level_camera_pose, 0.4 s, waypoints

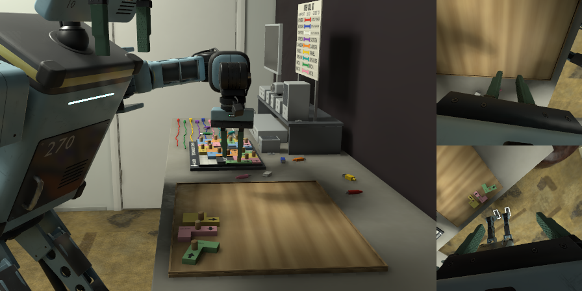R -150 29 770, 0 100 0, -36 0 -93, 110. L 39 329 1235, 0 100 1, -99 0 11, 30. Base. Camera 444, 0 24 97, 100 0 0
R463507443500600500464500407110 L510582559500600501401500511030 B500500500

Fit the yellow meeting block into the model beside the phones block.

L498582525500600500401500517030
